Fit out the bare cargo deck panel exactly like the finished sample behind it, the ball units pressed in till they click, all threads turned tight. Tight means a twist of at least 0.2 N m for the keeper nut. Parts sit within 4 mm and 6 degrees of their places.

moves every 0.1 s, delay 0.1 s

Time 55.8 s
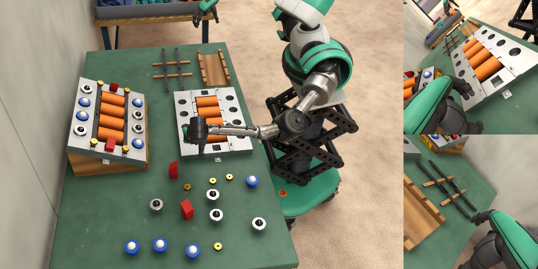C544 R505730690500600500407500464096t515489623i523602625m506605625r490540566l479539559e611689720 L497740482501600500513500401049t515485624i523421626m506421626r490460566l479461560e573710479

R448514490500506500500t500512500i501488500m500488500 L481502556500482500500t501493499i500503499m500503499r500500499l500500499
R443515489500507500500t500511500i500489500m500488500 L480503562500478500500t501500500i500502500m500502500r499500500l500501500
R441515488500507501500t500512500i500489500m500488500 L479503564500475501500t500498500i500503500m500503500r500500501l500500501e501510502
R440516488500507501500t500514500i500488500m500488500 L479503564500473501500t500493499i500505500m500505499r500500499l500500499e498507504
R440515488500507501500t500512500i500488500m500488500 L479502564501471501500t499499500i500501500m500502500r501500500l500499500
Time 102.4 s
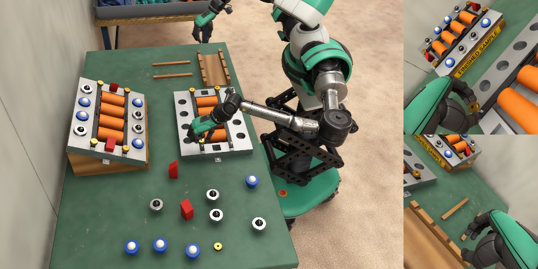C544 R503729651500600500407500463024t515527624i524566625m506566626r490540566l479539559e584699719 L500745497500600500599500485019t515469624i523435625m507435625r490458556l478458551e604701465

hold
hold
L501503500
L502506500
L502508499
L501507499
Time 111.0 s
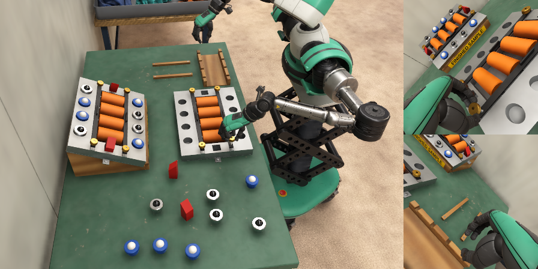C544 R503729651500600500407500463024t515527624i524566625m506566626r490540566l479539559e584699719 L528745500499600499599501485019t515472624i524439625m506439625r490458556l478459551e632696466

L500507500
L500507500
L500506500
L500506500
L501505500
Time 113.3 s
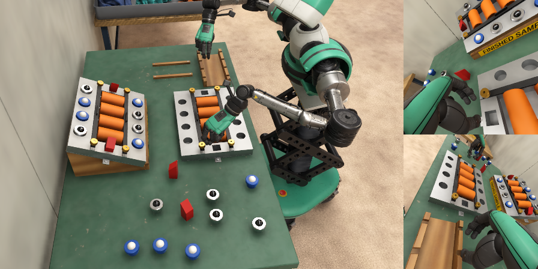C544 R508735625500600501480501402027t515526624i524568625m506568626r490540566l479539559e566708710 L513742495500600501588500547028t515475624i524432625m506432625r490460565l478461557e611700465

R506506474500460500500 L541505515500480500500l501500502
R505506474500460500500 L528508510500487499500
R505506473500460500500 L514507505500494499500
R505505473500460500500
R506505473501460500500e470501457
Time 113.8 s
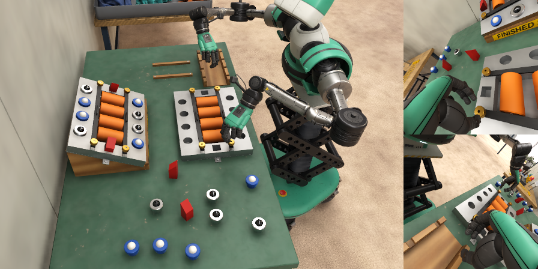C544 R511738612500600500548500413027t515526624i524568625m506568626r490540566l479539559e548715694 L528744500499600501573500569028t515475624i524432625m506432625r490460566l479461559e615699464

R507506472501460500500e473498455 L501500500
R507506470500460500500e475490456
R507506469500460500500e478479457
R507506467500461500500e480470455
R508506465500463500500e485469453
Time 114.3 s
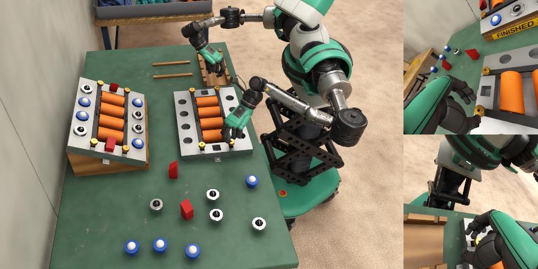C544 R515741597500600501594500465027t515526624i524568625m506568626r490540566l479539559e534712672 L528744500500600501573500568028t515475624i524432625m506432625r490460566l479461559e615700464

R508507467500469500500e490474457
R506506473500477501500e494478464
R503503484500487501500e498487480
hold
R501500500499500500500
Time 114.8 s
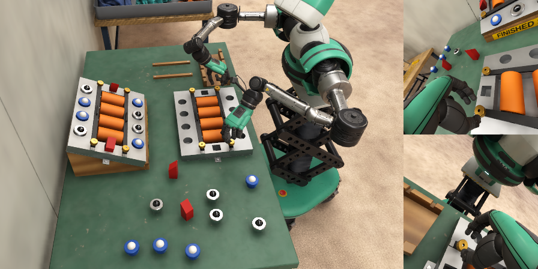C544 R518744584500600501600500507027t515526624i524568625m506568626r490540566l479539559e530700652 L528744500500600501573500568028t515475624i524432625m506432625r490460566l479461559e615699464

hold
hold
R499505499 L501506500
R498511499 L502512501499499500500
R499514499 L502515501
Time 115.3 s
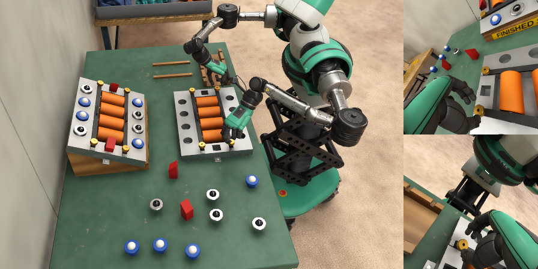C544 R518745584500600500600500506027t515526624i524568625m506568626r490540566l479539559e530700652 L528745500500600501573500568028t515475624i524432625m506432625r490460566l479461559e615699464

R499512500t500503500i500497500m500496500 L501513501t500497500i500503500m500502500
R500509500t500505500i500495500m500494500 L500509500t500495500i500505500m500504500
R500505501499504500500t500505500i500495500 L501505500500504500500t500495500i500505500m500504500
R500502501499525500500t500505500i499500500m500499499e502502522 L501502500500525499500t500495500i500500499m500504500
R500501501500547500500t500503499i499498500m500498499 L501501500500547499500t500498499i500502499m500501500e545489503
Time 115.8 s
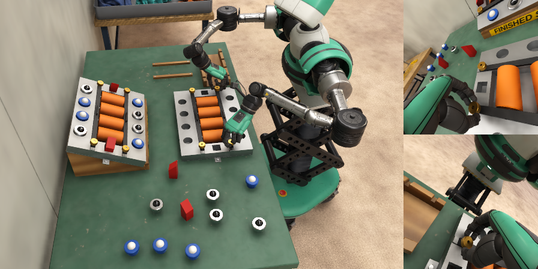C544 R517750584500600500600500501021t515529625i524565626m506564626r490540566l479539559e530703652 L529750500500600500576500565021t515471625i524435626m506435625r490460566l479461559e615700464

R501500501500555500500t501507498i499496499m500495498r500500498l500501498 L501500500499555500500t500494498i499504499m500502499r500500498l500500499
R501499501499553500500t502510497i499493498m500492498r500500497l501500497e513501549 L501499500500553501500t500490497i499508499m500504498r500500497l500500497
R500499501499550500500m500494498l501500497 L501499500500550500500i499508498
R500499501499549500500t503512497i499494498m500493498r500500497l501501497 L500498500500549500500m500505498r500500497l501499497
R501499501499548500500r500500497l501500498e517491538 L500499500500548500500r500500497
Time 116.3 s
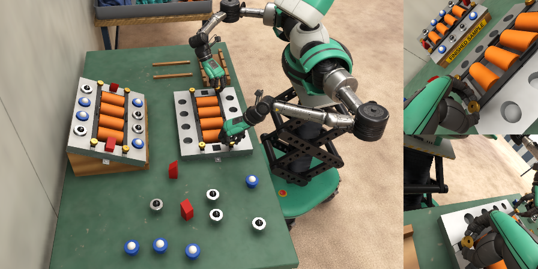C544 R517750584500600501563501423019t515530624i524564625m506564626r490540563l479539557e534703673 L529751500501600499598499482019t515469624i524435626m506435625r490460563l479460557e632696466

R501498501499548500500l500500498 L500499500501549500500l501499498
R501498501499549500500t502511497r500500497l500500498 L501498501501549500500t502491497r500500497l500500498
R501499500499549501500 L501498501500549500500
R502498500499548501500r500501497l500501498 L501498501500548500500r500499497l500500498
R502498500499547501500e504497506 L501498501500547500500
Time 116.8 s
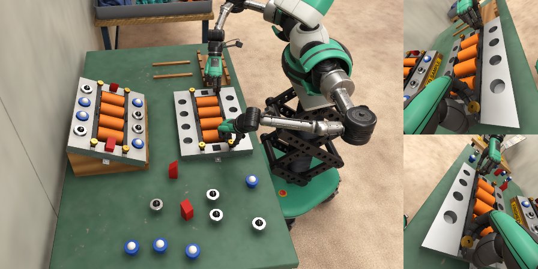C544 R517750584500600501484501401019t515530624i523564625m506563626r490540559l479540553e542698688 L529751500500600500552499414019t514469624i524435625m506435625r490460559l479460554e622698465

R502499500499547500500 L501499501500547500500
R502498500499550500500t501512497r500501499l500501499 L501498501499550500500r500499498l500499498
R501498499499553500500 L501499501499553500500e453504507
R501498499500557500500 L501499501499557499500
R501498499500560501500t502510498i500495499m500495498r500501499 L501498501499559499500t502491498i499504499m500502499r500499499
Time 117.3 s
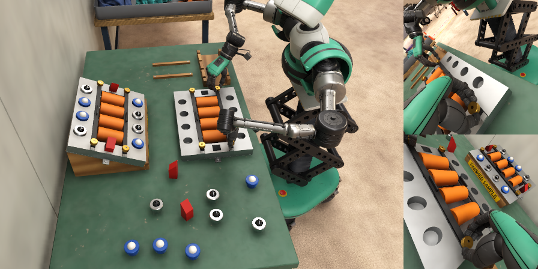C544 R518750584501600500414501448019t514529624i523564625m506563626r490541557l478541552e540697685 L528751500499600501468500405019t515471624i524437625m506437625r490458556l478459551e601702466

R501498499500553501500t501504499i500498500m500498499 L501499501499552499500t500496500i500501500m500501500r500499500
R501498499500540501500t501500500i500501500m500501500r500499500 L501499500499540500500t499500500i500499500m500499500r500500501l500500501
R501498499501523500500t501500500i500502500m500502500r500499501 L501499500498523500500t499500499i500498500m500498500
Rt501499500i500503500m500502500 Lt499501499i500498500m500497500
Rt501498500i500503500m500502500 L500499501499502500500i500498500
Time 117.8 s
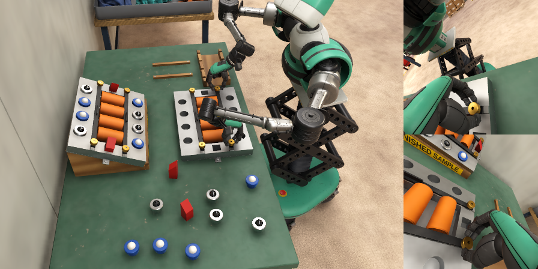C544 R518750584500600500401500515023t514528625i524565625m506565626r490541557l478541551e532698666 L529751500500600501415500447023t516473624i524435625m506436624r490458557l478458552e585704471

Rm500502500 L500499500t499500500
R501500501500500500500
Rm500502500r500500502l501498502
R500500500500497500500m500501499r500501504l501498503 L500500500500497500500
R500500501500478500500r500499505l500498505e507495522 L500499499500477500500
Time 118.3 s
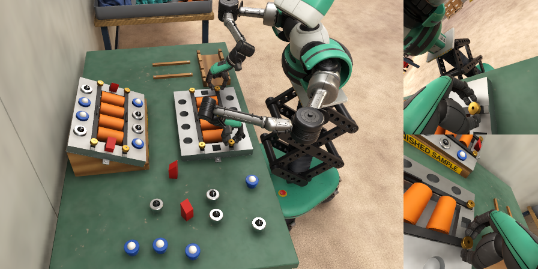C544 R518750584500600500401500515027t515526625i524568625m506568626r490541558l479540553e532698665 L528750500500600500415500448025t515474624i524434625m506434625r490458557l478458552e585704471

R501500502501455500500l500499504 L500499498500454500500
R502499503501440500500r499500502 L501497498500440500500i500499500m500499500r500501502l500501501
R501498502500436500500r500500502l501500502e526500553 L502498499500437500500
R500498501499441500500r500500502e522495538 L501498499501441501500l500500501
R499498501499447500500r500500502l500500502 L501499499501447501500r500500502l501500502
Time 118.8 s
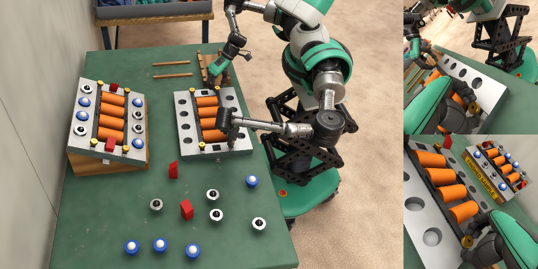C544 R518750584500600501423501436027t515526625i524568625m506568625r490541564l479539558e539698684 L529750500500600499482499402026t515473624i524433625m506433625r491459559l478459553e599703466

R499499500499451500500r500500502 L501499499501451501500
R498498500499452500500 L501499500501453501500
R499499500499453500500 L501500500501453501500l500501501
R499499500500453500500e491521486 L501500500500452501500m500501500
R499499499500452499500 L501500500500451501500e532495504
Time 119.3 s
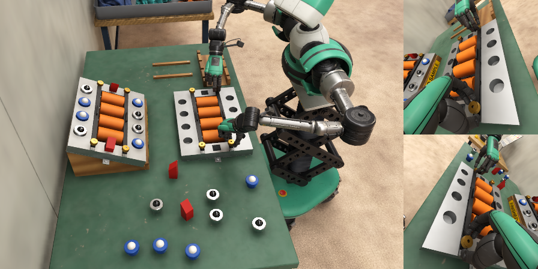C544 R518750585499600500497500400027t515526625i524568625m506568625r490540566l478539559e542699689 L529750500500600500562499422026t515473624i524432625m506432625r491459561l479460555e622699465

R499500499500451499500e484520470 L501499501501451501500
R500499499500451500500 L500498501501451501500i500501500
R501501499500451500500 L501500501501452500500
R499498499500451500500t500505500i500496500m500496500 L500499501500452501500t500497500i499500500m500499500r499501505l501501505
R499500499501449500500t500507500i500495500m500495500e486496453 L499500501500449501500t500496500
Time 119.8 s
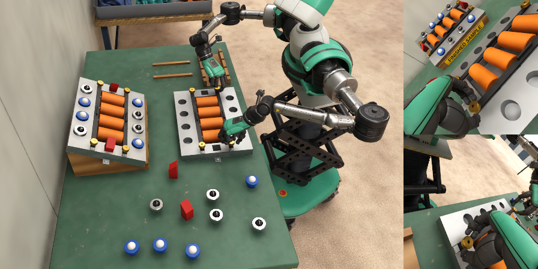C544 R518750584500600499573499432027t515526625i524568625m506568625r490540566l478539559e535708674 L529750500501600500600499494026t515473624i524432625m506432625r491459561l478460555e632697466

R500501499501447501500i500495500m500495500 L499501501500446501500
R500501499501453501500t500502499i500499500m500499500 L499501501501452501500t500496500
R500502499501466500500t500507498i499498499m500498499r500500499e496490471 L499501501500465501500
R499502500501501501500t500512496i499497498m500497498r500500497l501501498e499487501 L499501500500500500500t500499500m500501500
R500501501500536501500t500514496i499495498m500496498e504494533 L500500499499536499500t501495498i500503499m500503499r500500499l500499498
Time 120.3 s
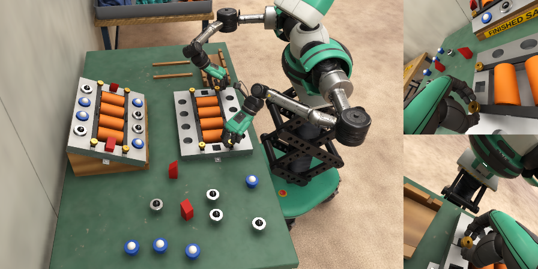C544 R518750583501600500600499499020t516529625i524565625m506564625r490540565l478539559e530706654 L529750501499600500578500563023t514470624i523432625m506431625r490460566l479461560e618699464

R501500502500553501500t500512496r500500497l501501497 L502500498499552499500t501490497i500505499m500505499r500500497l501500497
R501500502499552500500t501511497i499494499r500500497 L501499498499552500500m500504499l501500497
R500500501499549500500l500500498 L500499498500549500500i500505499m500504499r500500497l501500497
R500500501499548500500r500500497l500500498 L500499498500548500500t500492498r500500497
R501500501500548500500 L499499498500548500500i499505499l500500498
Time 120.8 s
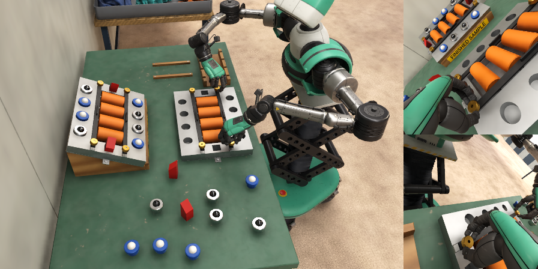C544 R517750584500600500565500424019t514531624i524565625m506565625r490540561l479540555e534705673 L529751500501600499599499485020t516468624i524433625m506433625r490460562l479461556e632696466

R501500501500548500500m500495498r500500497l500501498e517490534 L499499499500549500500m500505499r500499497l500500498
R501500501499548501500 L499499499501549500500l500499498
R501500501499549501500t503511497r500501498l500501498 L499499499501549500500
R501500501499548501500 L499499500501549500500r500499498l500499498
R501500500500547500500e504496506 L499500500500548500500
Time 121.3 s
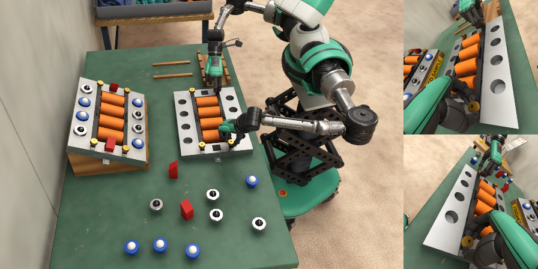C544 R518750584500600500487500401019t514531624i524565625m506565625r491541557l478541552e542701689 L529751500500600500554500416020t516468624i523433625m506434625r490459559l479460553e623698465

R501500500500548500500t503510497r499501499l500501499 L499500500500548500500
R501501500500552501500 L499499500499551500500t500491497m500504498r500499498l500499499e453507504
R501500500500555501500 L499500501499554500500
R501500500500559501500 L499500501499558500500
R501500499500560501500t502508498i499495499m500496499r500501499 L499500501499560499500t500492498i500504499m500503499r500499500
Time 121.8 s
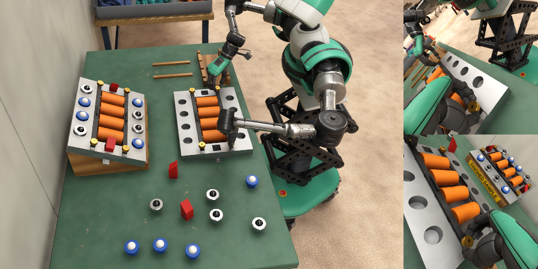C544 R518750584501600500415501448019t515531624i524565625m506565625r490542556l478542551e540699686 L528751499499600500468500405020t516468624i523434625m506434625r490458556l478459551e601702466

R500500499500552501500t500503500i500498500m500498500r500501500 L500499501499552499500t500497500i500501500m500501500
R500500500501537501500t499500500i500501500m500501500r500499500e487501462 L500499501499537500500t500501500i500499500m500499500r500501500e476499510
R500500501501501500500t500499500i500502500m500502500r500499500 L501499501499500500500i500498500m500498500r500501500
R500499501502464500500i500503500m500503500 L501499500499463500500t499501499i500498500m500498500
R500498502501442500500t501499500e522497553 L502499499499441500500
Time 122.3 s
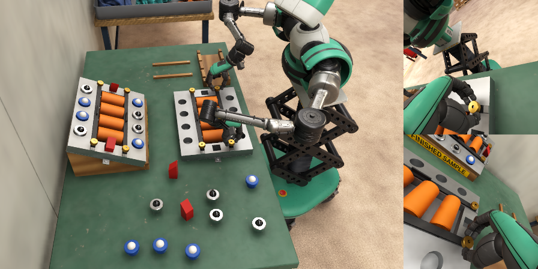C544 R518751584501600500400501495023t514528625i524566625m506566625r490542556l478542551e533700669 L528750500500600501427500432023t516471624i524433625m506433625r490458556l478459551e586704471

R500497502501437501500m500500499 L502497499500437500500i500501500
R500497501500440501500m500499500e522494538 L502498499501441500500t500499500i500502500m500501500
R500498500499445500500t500498500r500499502l500498502 L502499499501446501500
R499499500499449500500 L501500499500449501500t500501500r500500501l500501501
R498499500499450500500 L501500500500449501500
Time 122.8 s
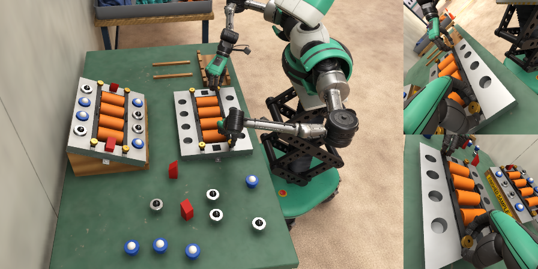C544 R518750584500600501451501413025t515527624i524568626m506568625r490541557l478541552e542698689 L529750500500600500518500402023t516471624i524433625m506433625r490458556l478459551e609701465

R498499500500450500500r500500501l501500501 L501500500500450501500
R499499500500451500500r500500501 L501499500501450501500e540493503
R500499499500451500500 L501499500501450501500
R500499499500451500500 L501499500500451501500
R500499499500451500500 L501499501500452501500
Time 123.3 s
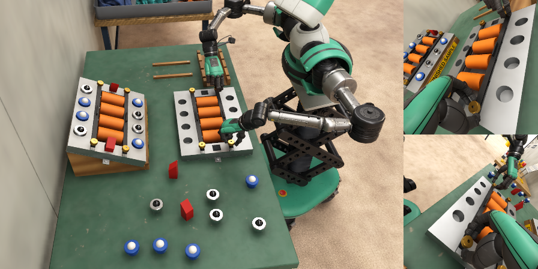C544 R518750584500600501533501406026t515527624i524568626m506567625r490540559l478540554e540703684 L529750500501600500587499450025t515472624i524433625m506433625r490459557l478460552e629697466

R500500499500452500500 L500499501501452501500
R500500499500451500500t500505500i499494500m500495500r500500507l500499506 L500500501501451501500t500498501i499500500m500499500r500501509l501501508
R500501499500448500500e486498453 L500501501500448501500i500499500
R500501499501448500500t500505500i500494500m499500500 L499500501500447501500t500497500i501500500l501501506
R499501500501455500500t500503499i500498499m500499499 L498500500500454501500t500496500i500501500
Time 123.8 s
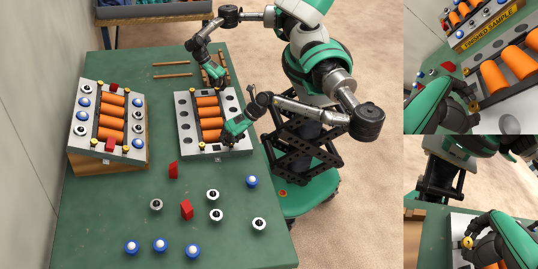C544 R518750584500600499594500466021t515529625i524564626m506564626r490540565l478539559e532707665 L529750501500600500594500533024t516471624i524432625m506432625r490460565l479461559e628696466

R500501500501471500500t500507498i499497499m500497499r500500499l501500499e496489475 L499501500500471500500t500497499i500503500m500502500r499500500
R500501500501508501500t501511496i499495498m500495498r500500497l501500497e500487507 L500501500500507500500t500493498i499504499m500504499r500500497l500500498
R500501501501541501500t500512496i499494498 L501501500499540499500t501489497i499505499m500505499r500500497l501500497
R500500502499554500500t500511497i499493498m500495498r500500497l501500497 L502499499499553499500r500500497e542491505
R500500502499551500500r500500497 L500499498500552500500i499505499m500504499r500500497l501499497
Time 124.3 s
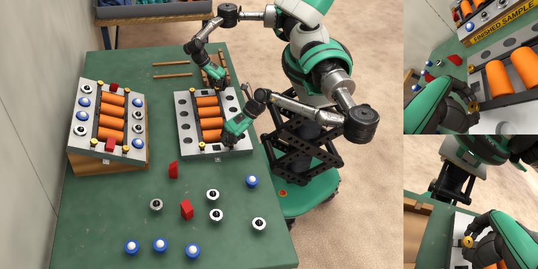C544 R517750584500600500593500463019t514530624i524564625m506564625r490540563l479539557e531703660 L529751501501600499595499532020t516468624i524433625m506434625r490460563l479461558e624697465

R500500501499549500500t503511498l501500498 L499500498501549500500t499492498i499507498m500505498r500500497
R500500501500548500500m500494498r500500497l500500498 L500500498500548500500r500500497l500500498
R500500501499548500500 L500499498500548501500r500500497l500500498
R500501501499549501500r500501497l500500498e518489535 L499499498501549501500
R501501501499550501500 L499499499501549500500i500506499r500499497l500499498
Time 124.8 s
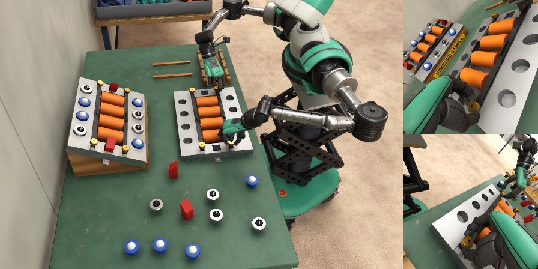C544 R518750584500600500535500406019t514531624i524564625m506565625r490540559l479539554e537703681 L529751500500600499587499451019t516468624i523434625m506434625r490460559l479460554e631696466

R501501501499550500500 L499499499500549500500
R501501501499549500500t503510497r499501498l500501499 L499499499500549500500
R501501501499548500500e504498506 L499499500500548500500r499499499l500499499
R501501501499549501500 L499499500500548500500
R501501500499551501500r500502499l500501499 L499499501500550500500
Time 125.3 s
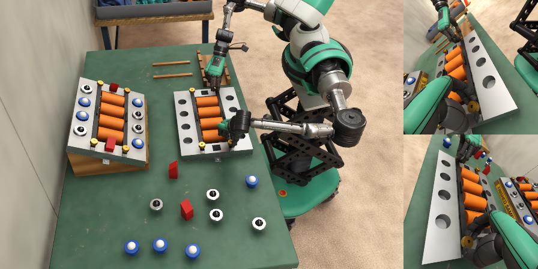C544 R518750584500600500453501412019t515531624i524564626m506565625r490542556l478540552e543698690 L529751499500600500520500402019t515468624i524434625m506433625r490459557l478459552e615700464

R501500500500554500500 L499500501500553499500i499504498r500499499l500499499e451507508
R501500500500558500500 L499500501499557499500
R501501499500560501500t502508498i499494499m500496499 L499499501499559500500t500493498i499502499m500503499
R501500499500552501500t500503500i500498500m500499500r500499500e480501452 L499499502499551500500t500497499i500501500m500501499l500501500
R501500500500539501500t499500500i500501500m500501500 L500499502499538499500t500501500i500500501m500499500r500501501l500501501
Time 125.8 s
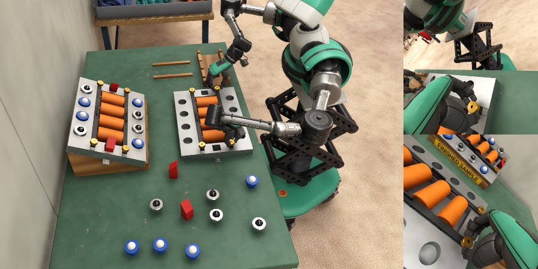C544 R518750584501600500401501489019t515530624i524564626m506564625r490543556l478541551e535698675 L528751499499600501431500427020t515469624i524435625m506434625r490458556l478458551e591704469

R501500500500521501500t500499500i500502500m500502500 L500499501499521499500i500499500m500498500
R501501500500508501500t501499500i500503500m500502500 L500500501499508500500t499501500i500498500m500497500
Rt501498500m500502500 Lt499501500i500498500
Lm500501500
R500499500i500501500r500500501l500499501
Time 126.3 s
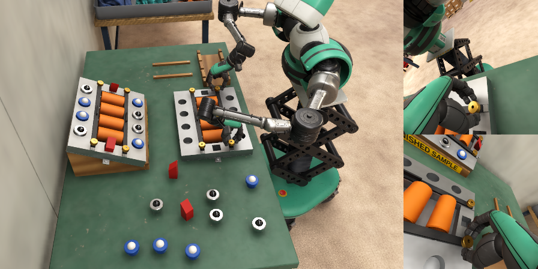C544 R518751584500600500401500515025t515527624i525567626m506567625r490542556l478541551e532699665 L528751500500600500415500448025t515472625i524432625m506431624r490459557l478459552e584705472

Rt500499500i499501500r500498503l500499504
R500499500500487499500t500499500r500498506l500499503 L501499500500487500500
R500499501500463499500r500499504l501499506e512495536 L501498499500463500500t500502500r500501502l501500501e523495491
R500498501500444500500r500500503l501499504 L502498499500444500500m500499501r500501506l501503503
R501497502500437500500r500500502l501499504 L502497499501437501500t500502500l501502504
R501498502500439500500r500500502e524498544 L502498499501439501500
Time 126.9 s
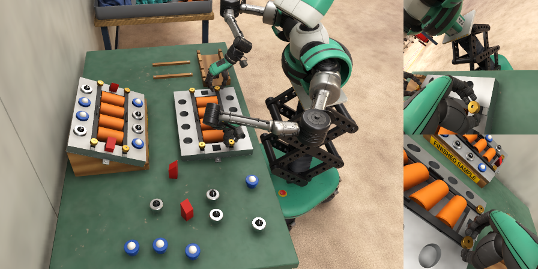C544 R518750584501600501404501472027t515526624i524568626m506568625r490540561l478539557e536698677 L528750500500600499444499417026t515473625i524432625m506433625r490460559l478460553e592703468

R499499501499444500500r500500502 L501499499501444501500r500500502
R499499500499449500500i500499499r500500502e511497517 L501499500501449501500r500500502l500500502
R499499500499451500500r500500502 L501500500501451501500r500500502
R499498500499452500500r500500502 L501500500501452501500r500500502
R499499500499452500500 L501499500501452501500l501500502
